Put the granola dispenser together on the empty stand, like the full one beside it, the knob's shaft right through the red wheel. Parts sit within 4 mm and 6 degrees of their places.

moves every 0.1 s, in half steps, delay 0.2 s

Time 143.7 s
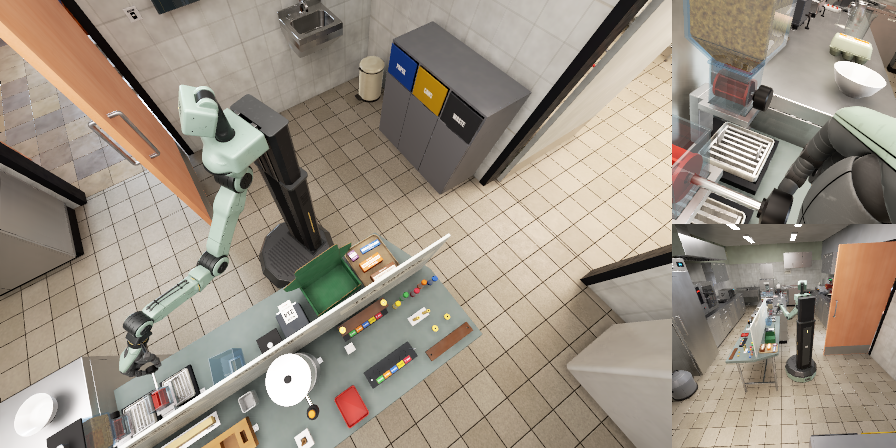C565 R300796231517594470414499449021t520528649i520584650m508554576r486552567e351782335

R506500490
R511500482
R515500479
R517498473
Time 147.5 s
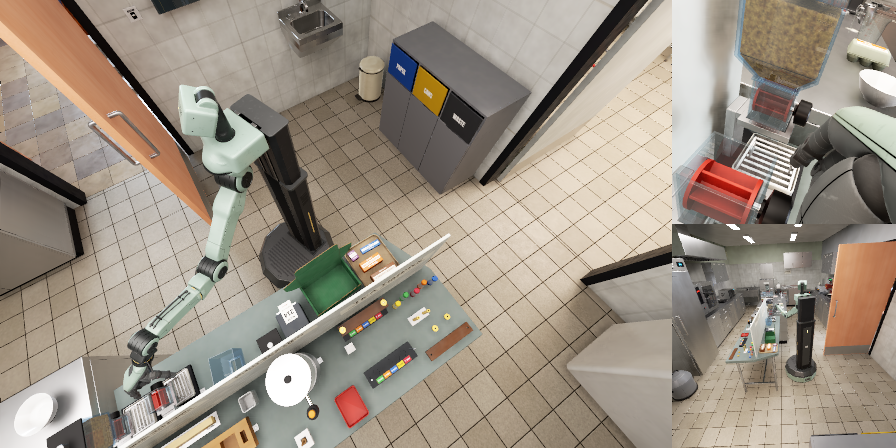C565 R309796217517594470414499448083t519487647i519625648m508552589r486548580e355774327

hold
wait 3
R500496502
R498490504
R496478508
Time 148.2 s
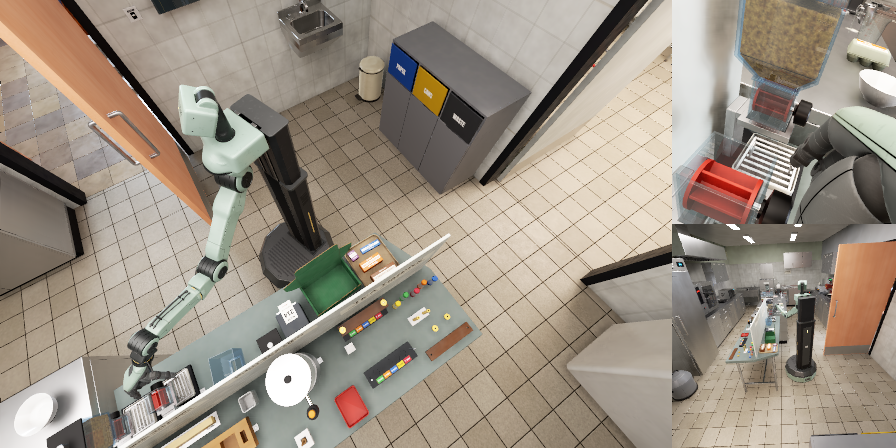C565 R309796217517594470414499448083t520487647i519625648m508552589r486548580e355774327

R494466512
R499458518496502500500
R509460524490506502500
R531470533486508501500
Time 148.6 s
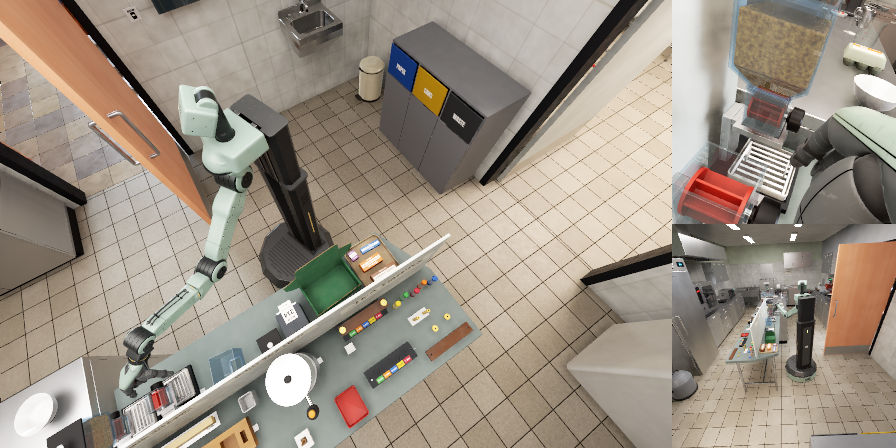C565 R308790219517594469414499449083t520487647i519625648m508552589r486548580e354774327

R552478542482508499500
R572486549478508497500
R588496554478506493500
R600506556480504491500
